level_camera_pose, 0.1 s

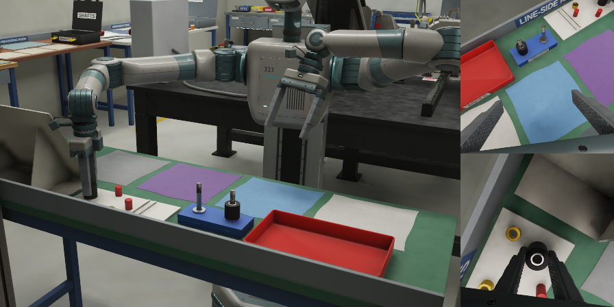R -403 608 1371, 0 100 0, 10 0 99, 39. L 164 419 1375, -35 89 -29, -64 0 77, 128. Base. Camera 645, 1 34 94, 100 -1 0
R399652593500600500510500599039 L541605594465589471436500577128 B500500500

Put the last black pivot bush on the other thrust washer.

R399650593500600500510500599000
